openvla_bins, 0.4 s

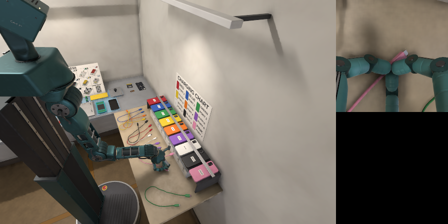R -24 375 1094, 36 82 44, -3 48 -88, 4, tips 0 -11 137, 7 4 137, -10 6 137. Base. Camera 1016, 3 -74 -67

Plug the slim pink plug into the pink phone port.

144 120 97 129 100 97 0 128 137 121 118 122 118 140 121 117 128 128 128
